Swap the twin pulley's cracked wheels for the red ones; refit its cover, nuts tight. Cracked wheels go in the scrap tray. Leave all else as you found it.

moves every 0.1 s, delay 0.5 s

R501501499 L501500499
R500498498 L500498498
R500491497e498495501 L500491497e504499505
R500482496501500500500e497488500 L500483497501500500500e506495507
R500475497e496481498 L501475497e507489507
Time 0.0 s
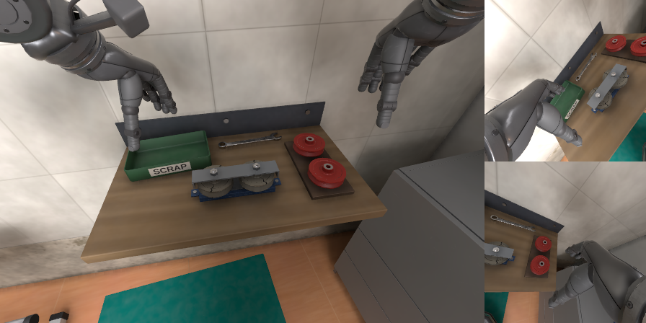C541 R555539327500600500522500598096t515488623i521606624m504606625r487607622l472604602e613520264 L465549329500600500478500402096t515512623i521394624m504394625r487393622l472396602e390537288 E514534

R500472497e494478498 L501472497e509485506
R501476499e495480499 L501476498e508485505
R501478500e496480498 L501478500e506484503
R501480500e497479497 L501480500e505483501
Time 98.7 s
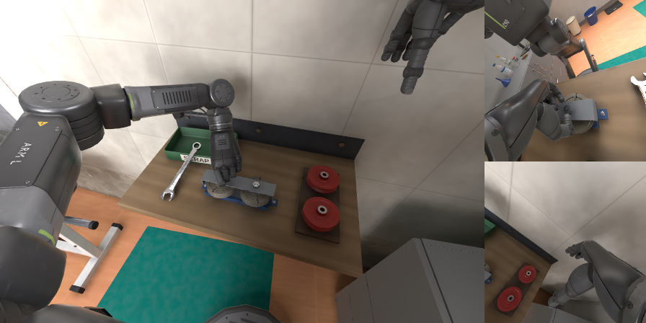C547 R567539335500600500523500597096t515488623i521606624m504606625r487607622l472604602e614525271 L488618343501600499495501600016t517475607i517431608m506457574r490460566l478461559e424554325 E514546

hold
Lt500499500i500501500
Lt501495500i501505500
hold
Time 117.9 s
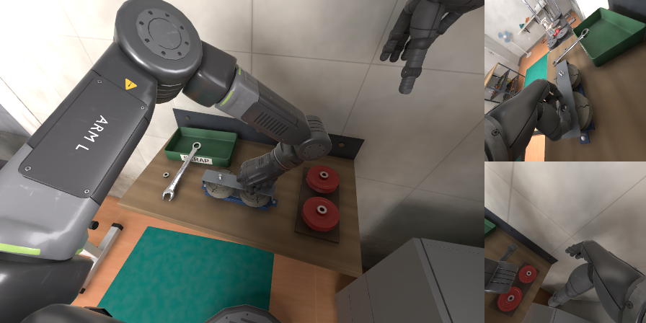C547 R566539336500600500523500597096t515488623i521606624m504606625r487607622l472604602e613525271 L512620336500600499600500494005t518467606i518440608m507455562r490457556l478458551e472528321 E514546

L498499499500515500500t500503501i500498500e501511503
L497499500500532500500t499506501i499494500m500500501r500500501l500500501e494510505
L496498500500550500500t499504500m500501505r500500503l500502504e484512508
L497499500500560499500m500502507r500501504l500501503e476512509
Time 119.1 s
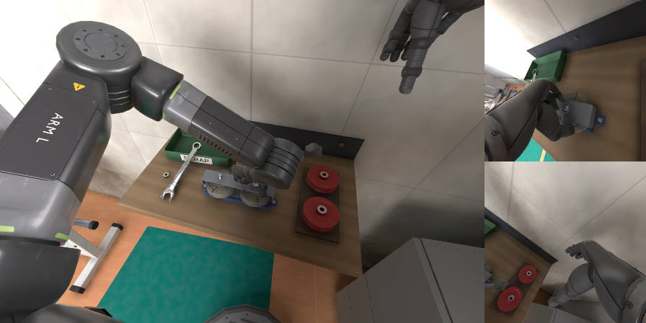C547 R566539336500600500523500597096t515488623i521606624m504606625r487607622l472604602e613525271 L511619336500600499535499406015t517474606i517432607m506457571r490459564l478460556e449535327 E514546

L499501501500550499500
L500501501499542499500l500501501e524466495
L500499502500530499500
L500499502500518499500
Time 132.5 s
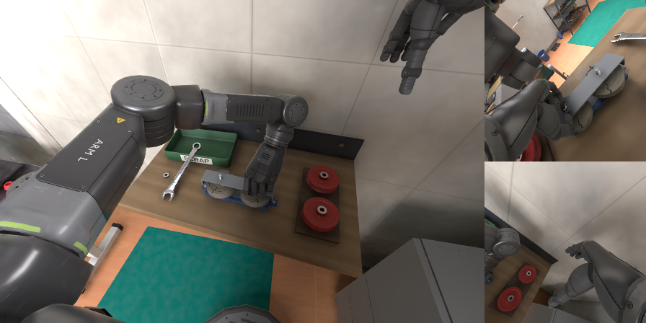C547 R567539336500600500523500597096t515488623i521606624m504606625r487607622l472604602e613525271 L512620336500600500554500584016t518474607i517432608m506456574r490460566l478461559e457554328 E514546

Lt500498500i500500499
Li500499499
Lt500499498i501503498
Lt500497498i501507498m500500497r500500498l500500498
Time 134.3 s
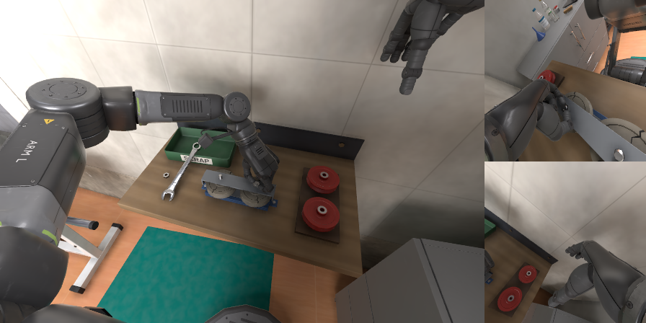C547 R567539336500600500523500597096t515488623i521606624m504606625r487607622l472604602e614525271 L513620337499600501421499561005t518468606i518440608m506456565r490459558l479459553e426554326 E514546

L499500499500482500500e535454499
L498500500500485500500
L498500500500485500500e541458497
L498500499500485501500e528477499
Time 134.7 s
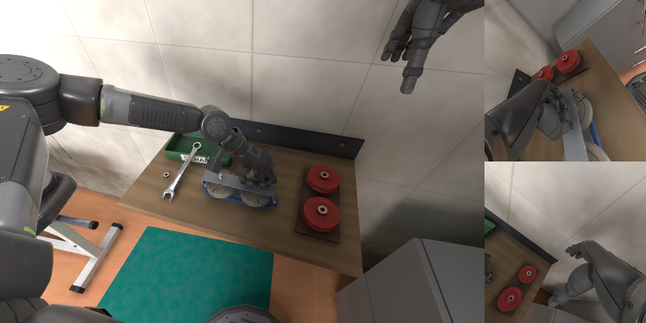C547 R567539336500600500523500597096t515488623i521606624m504606625r487607622l472604602e614525271 L512620337499600500400499503005t518468606i518441608m506455563r490458556l478458551e417543322 E514546

L498501498500485501500
L499501499501485500500e496521507
L498501499501479500500e492536510
L498501499500467501500
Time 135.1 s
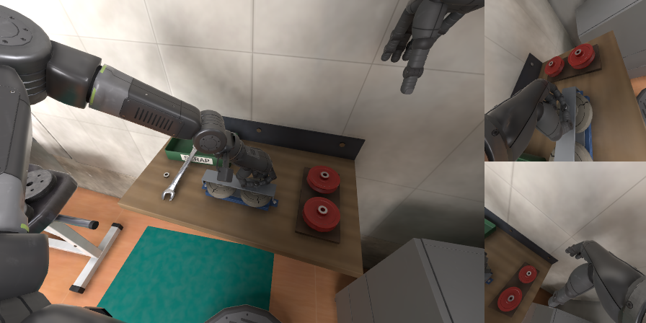C547 R567539336500600500523500597096t515488623i521606624m504606625r487607622l472604602e614525271 L512620337500600500402500478005t517467606i518441608m506455563r490457555l478458550e422528320 E514546

L498500500500457500500
L498500499501449500500e535519514
L498500499502441500500
L499500499501437501500e567508517
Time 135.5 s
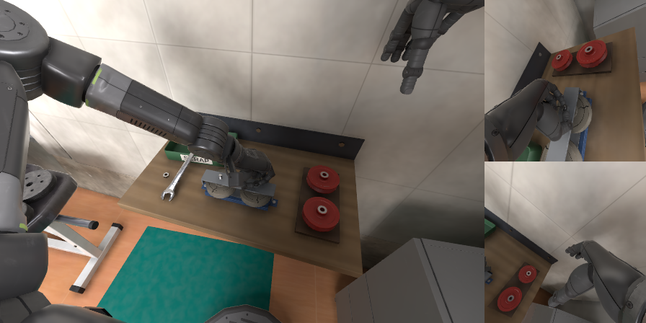C547 R567539336500600500523500597096t515488623i521606624m504606625r487607622l472604602e614525271 L512620337500600500409500458005t517467606i518441608m506455563r490457555l478458550e423526320 E514546

L499500499501435501500e575508514
L499500498501435501500e578505509
Re511511490 L499501498501435501500e572509503
L499500498500435501500
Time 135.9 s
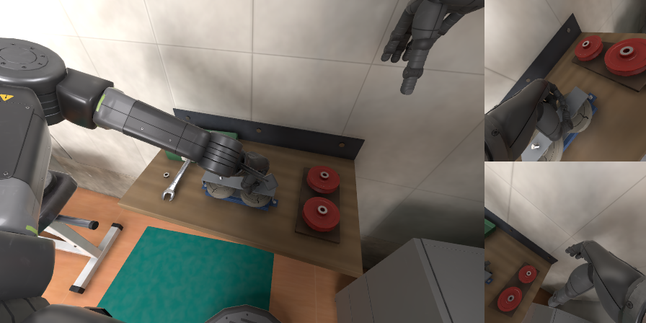C547 R567538335500600500523500597096t515488623i521606624m504606625r487607622l472604602e614524271 L512619337500600499449499414005t517467606i518440608m506455563r490457555l478458550e421538323 E514546

L499500498500436501500e555517498
L499500498500448502500e548505495
L499500498500464502500
L499500499499476501500e531494494
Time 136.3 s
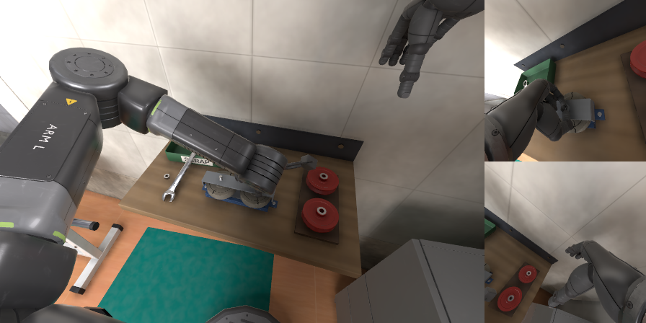C547 R567540336500600500523500597096t515488623i521606624m504606625r487607622l472604602e614525271 L511620337501600499532499405005t517467606i518440608m506455563r490457555l478458550e441543328 E514546

Re513506488 L499500499499480500500e529491493
L500501498499481500500e536473488
L499501498500481500500e550452477
L499500500500482500500e549453474
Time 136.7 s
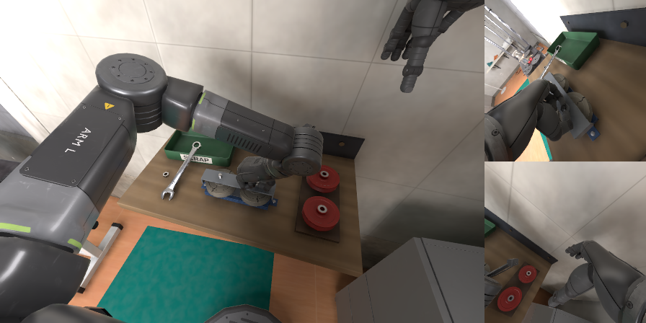C547 R567538336500600500523500597096t515488623i521606624m504606625r487607622l472604602e613524271 L511619336500600500589500455005t517467606i518440608m506455563r490457555l478458550e456546328 E514546

L499500500501488500500
L499500500
hold
hold
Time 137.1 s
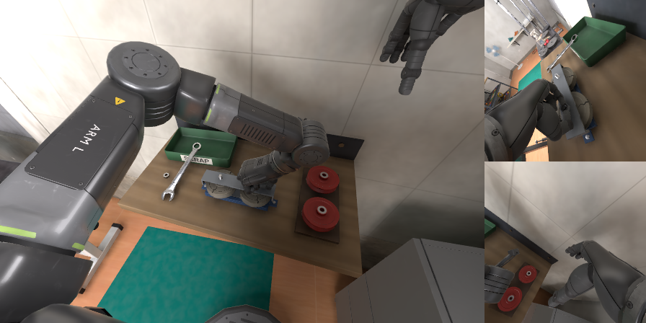C547 R567539336500600500523500597096t515488623i521606624m504606625r487607622l472604602e614525271 L512620336500600499598500481005t518467606i518440608m506455563r490457555l478458550e462541326 E514546

Li501506497
L498500500500502500500t500498499i500503499
Lt500501500i500499500
L498499500500503500500
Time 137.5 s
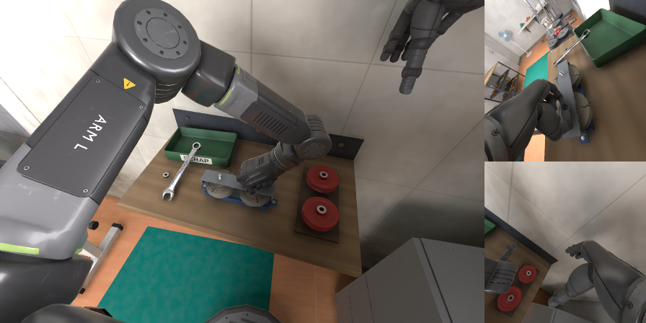C547 R566539336500600500523500597096t515488623i521606624m504606625r487607622l472604602e613524271 L511619336500600500600500495005t518467606i518440608m506455563r490457555l478458550e471528321 E514546

L498499499500507500500t500502500i500499500e508508500
L498498499500515500500t500503500i500498500e503509502
L497499500500532500500t500504500i500497499e495510505
L496498501500549500500t499505500i499493499m500501505r500502504l500502504e486510507
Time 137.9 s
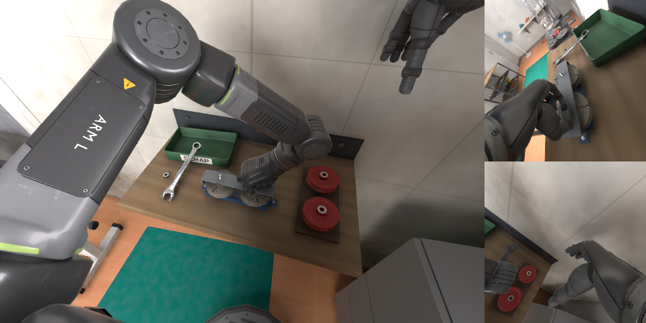C547 R567539336500600500523500597096t515488623i521606624m504606625r487607622l472604602e613524271 L512619336500600500600500494005t518467606i518439608m506455563r490457555l478458550e471528321 E514546

L496499500500559500500i499495499m500502507l500501503e475514510
L497500501500562500500m500502508r500502507l501502506e469517510
L498500502501563499500t500501500m500500506r500500504l501501503
L499501502501562499500m500499504r500500503l500500502
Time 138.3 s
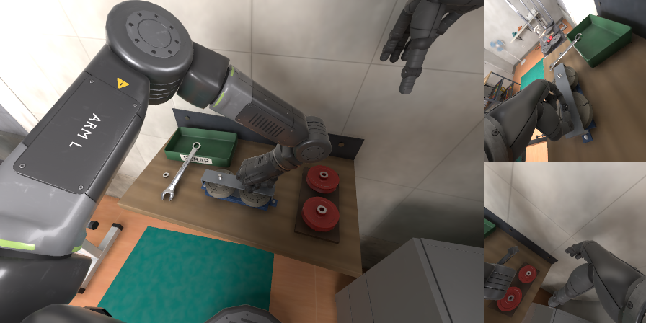C547 R566539336500600500523500597096t515488623i521606624m504606625r487607622l472604602e613524271 L512619336500600500598499479009t518470606i518437609m506455563r490457555l478458550e468529322 E514546

L499500502501563500500r500500502l500500502e466489497
L499501502500563500500r500500502l501501502
L499500502500562500500m500500501r500500502l501501503e465490492
L499501502500562499500r500500502
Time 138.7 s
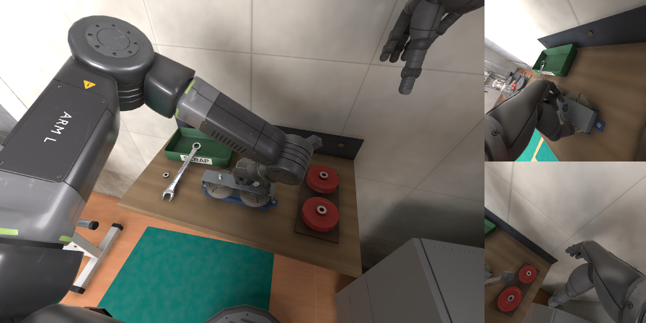C547 R566539336500600500523500597096t515488623i521606624m504606625r487607622l472604602e613524271 L511618336500600499554499416015t517474606i517431607m506457571r490459561l478460555e454533326 E514546

L499501501500556499500e486485492
L499501501500551499500r500501501
L500500501500543499500e531460492
L500500502500529499500
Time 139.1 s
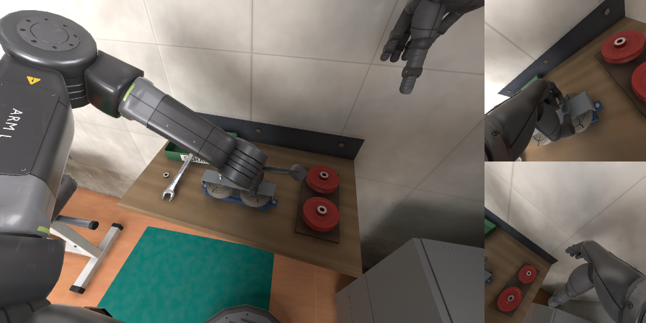C547 R567539336500600500523500597096t515488623i521606624m504606625r487607622l472604602e613524271 L511618337499600499472499404016t517475606i517431607m506456574r490459564l479461558e435532325 E514546

L499499502500517500500e538470494
L498499501500511500500e526486498
L497500503501510500500e512500503
L498500502500511499500e500513507
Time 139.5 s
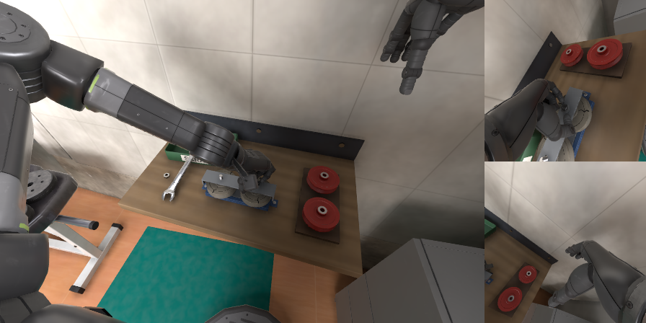C547 R567539336500600500523500597096t515488623i521606624m504606625r487607622l472604602e614524271 L512619337499600500414499449016t517475606i517431607m506456574r490460566l479461559e423527320 E514546

L499501500499512499500
L499500500499512499500
L499500500500511500500
L499500501501511500500
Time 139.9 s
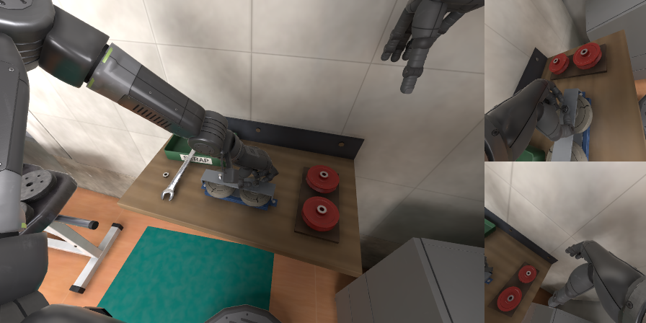C547 R567539336500600500523500597096t515488623i521606624m504606625r487607622l472604602e613524271 L512618337499600500404499471016t517475606i517431607m506456574r490460566l479461560e431516318 E514546

L499500500500511500500
L499500500500512500500
L499501500500520500500
L499501500500531500500e514530511
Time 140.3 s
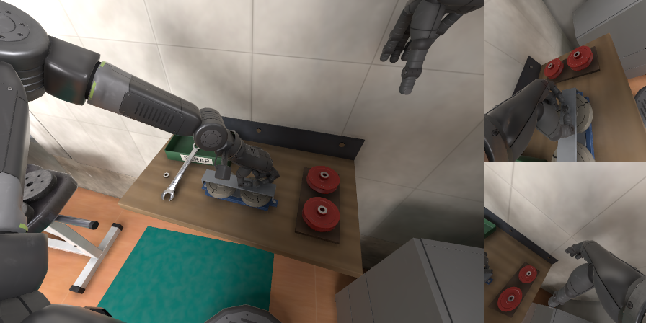C547 R567539336500600500523500597096t515488623i521606624m504606625r487607622l472604602e614524271 L512618337500600500401500486016t517475606i517431607m506456574r490460566l479461560e423527320 E514546

L499501500500539500500
L500501499500549500500e535526514
L500501498500557500500
L500501498500562500500e560514514
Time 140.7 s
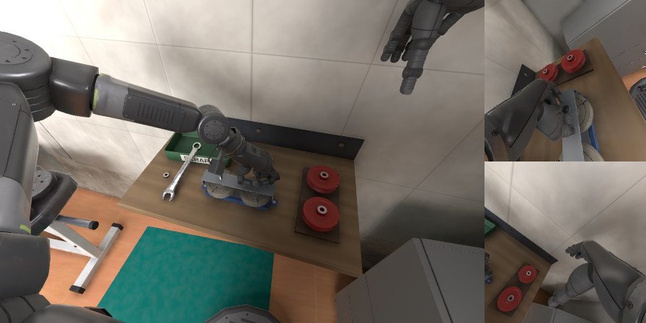C547 R567539336500600500523500597096t515488623i521606624m504606625r487607622l472604602e614524271 L512618337499600500400499502016t517475606i517431607m506456574r490460566l479461560e418536321 E514546

L499500498500563500500
L498502497500564500500e571502507
L497504497500563500500
L497504498501564501500e568495498
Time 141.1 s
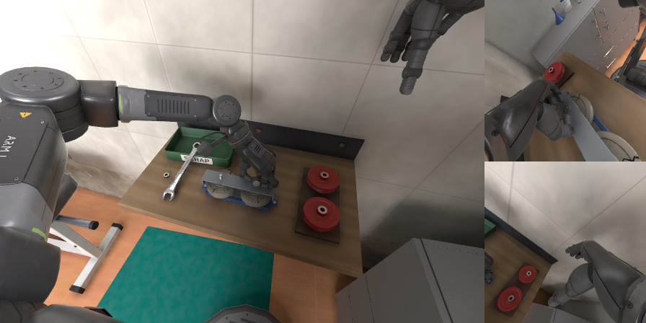C547 R567539336500600500523500597096t515488623i521606624m504606625r487607622l472604602e614524271 L513618337499600501417499555016t517475606i517431607m506456574r490460566l479461560e421548324 E514546

L497504499501561501500e562492495
L497503499501543501500
L497502499501521501500
hold
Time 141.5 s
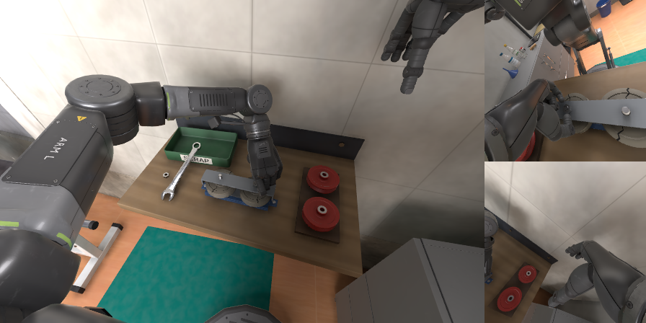C547 R567539336500600500523500597096t515488623i521606624m504606625r487607622l472604602e613524271 L513618336501600500486500599016t517475606i517431607m506456574r490460566l479461560e440554328 E514546

hold
hold
Lt500496500i500504500
Lt501495500i501505500
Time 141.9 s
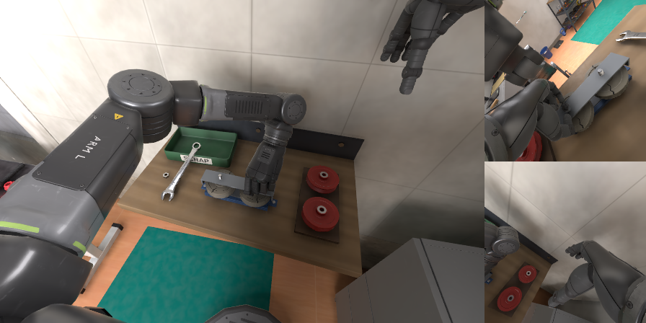C547 R567539336500600500523500597096t515488623i521606624m504606625r487607622l472604602e613524271 L513619336501600499553500585016t517475606i517431607m506456574r490460566l479461560e456552328 E514546

hold
Li500505500
Lt500499500i500505500
Lt500499500
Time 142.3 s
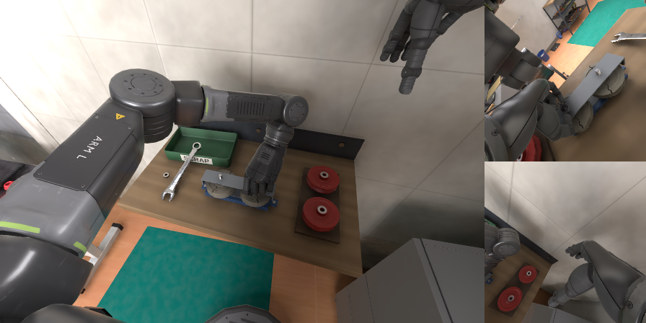C547 R567539336500600500523500597096t515488623i521606624m504606625r487607622l472604602e613524271 L513619336500600500555500584016t517475606i517431607m506456574r490460566l479461560e458551328 E514546

Lt500497500i501505500
Lt500496500i500499500
Lt500499499i500502499
L498501500t500498498i500504497m500500498r500500498l500499498
